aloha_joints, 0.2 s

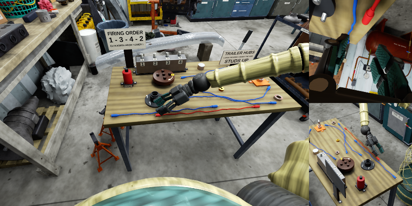R joints 133 62 23 124 -7 -28 81, 593 -194 81, 10 83 -54, -99 12 1, 54. Torso joints 569. Base. Camera 128 -25 618, 66 -20 -72, -29 -96 0
[2.315, 1.075, 0.408, 2.160, -0.130, -0.483, 1.419, 0.48, 0.569, 0.000, 0.000, 0.000]

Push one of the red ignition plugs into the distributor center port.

[2.281, 1.126, 0.423, 2.165, -0.111, -0.446, 1.395, 0.48, 0.569, 0.000, 0.000, 0.000]
